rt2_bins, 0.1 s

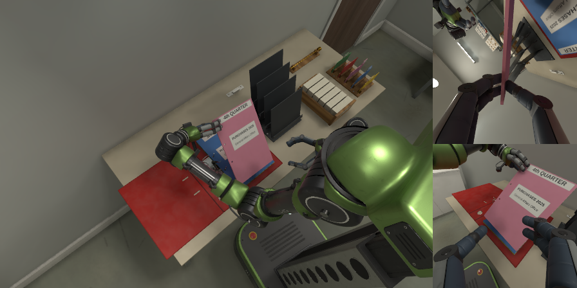R 288 13 979, 53 73 -43, 84 -53 14, 59, tips 0 -39 145, 12 37 147, -12 37 146. L 520 207 1006, -2 -99 -15, 69 10 -72, 0, tips 0 6 144, 12 -9 147, -12 -8 146. Base. Camera 56 538 1922, 38 -28 -88, -50 -86 5

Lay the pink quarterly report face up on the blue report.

0 128 128 128 128 128 128 134 128 128 128 128 128 128 128 128 128 134 131 117 130 140 132 255 128 128 128 128 128 128 128 128 128 128 128 128
